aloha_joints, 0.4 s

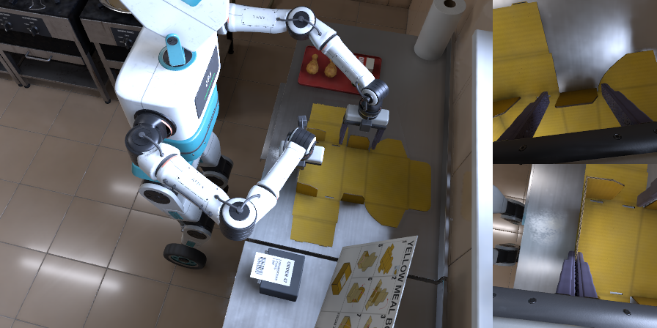R joints 86 28 -96 101 -91 69 -21, 439 -26 904, 1 26 -97, 100 4 2, 2. L joints 95 8 -122 46 -61 70 -56, 611 121 883, 0 -5 -100, 100 5 0, 100. Torso joints 386. Base. Camera 475 -759 2185, -14 47 -87, 97 25 -2
[1.655, 0.146, -2.132, 0.804, -1.068, 1.228, -0.975, 0.78, 1.505, 0.497, -1.674, 1.763, -1.582, 1.197, -0.358, 0.02, 0.386, 0.000, 0.000, 0.000]

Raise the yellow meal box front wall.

[1.699, 0.200, -2.144, 0.956, -1.089, 1.189, -0.895, 0.78, 1.484, 0.497, -1.683, 1.750, -1.579, 1.188, -0.365, 0.00, 0.386, 0.000, 0.000, 0.000]
